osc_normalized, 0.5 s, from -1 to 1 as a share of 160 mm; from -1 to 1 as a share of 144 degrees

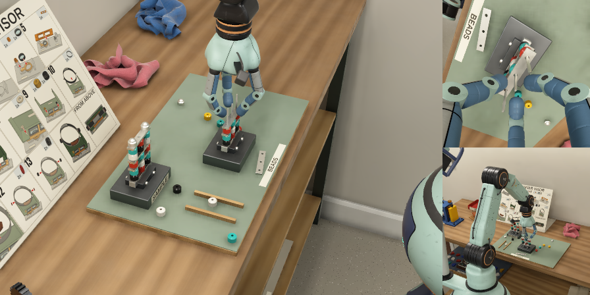R 423 -8 110, -1 0 -100, 100 -1 -1, 22, tips 0 -20 147, 16 9 146, -16 10 146. Base. Camera 112 955 815, 25 -74 -62, -94 -35 4

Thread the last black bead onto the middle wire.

[0.001, 0.000, 0.222, 0.000, 0.000, 0.000, 0.69, 0.000, 0.000, 0.000, 0.000, 0.000, 0.000, 0.000, 0.000, 0.000, 0.000, 0.000, 0.000]
